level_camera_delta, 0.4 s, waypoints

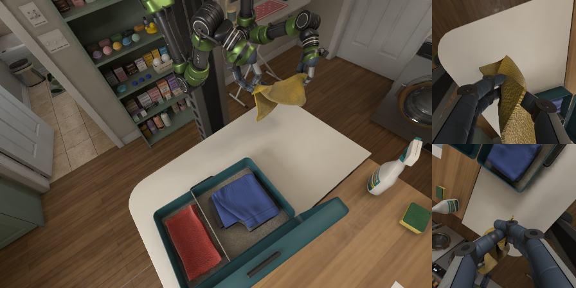R 55 455 553, 22 96 -17, -91 26 32, 0, tips 0 -2 144, 12 -6 144, -12 3 147. L 310 630 758, -8 97 -22, 21 -20 -96, 0, tips 0 8 146, 12 -5 148, -12 -5 147. Base. Camera 895, -11 81 58, 99 13 0

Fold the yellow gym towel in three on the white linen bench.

R488553514504502509500t500529479i500482488m500471482 L509473538507504486500t500466476i500529482m500526484
